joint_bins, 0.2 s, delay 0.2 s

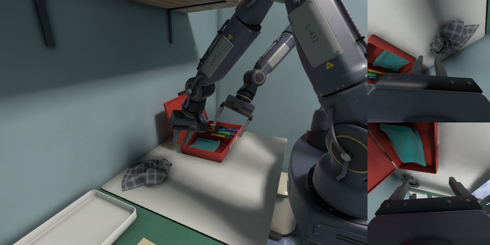R joints 37 31 44 128 -45 15 -55, 415 -109 132, 30 49 -82, -95 4 -32, 105. L joints -39 43 -30 106 4 16 -33, 530 74 131, 41 -12 -90, 66 72 21, 30. Torso joints 536. Base. Camera 190 631 451, 47 -81 -36, -87 -49 -4

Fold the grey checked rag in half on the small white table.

132 131 138 129 135 131 127 244 130 134 120 117 136 139 145 70 128 128 128 128
